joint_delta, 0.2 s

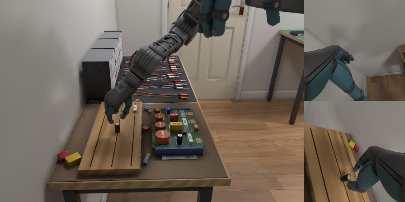R joints 10 34 -40 104 1 -64 31, 497 -211 78, 5 -26 -96, 98 22 -1, 17, tips 15 25 124, 15 69 125, 6 44 74, -10 40 66. L joints 49 60 -30 135 58 -100 53, 449 242 459, 0 0 -100, -100 0 0, 96, tips 15 12 123, 21 -106 124, 4 -106 125, -13 -107 122. Torso joints 483. Base. Camera 702 497 514, -38 -81 -45, -90 43 -1

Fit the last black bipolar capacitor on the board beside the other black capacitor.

R497499501489498516503499t500501500i500500500m500499500r500500500 L500499499500500500500500 B500500500
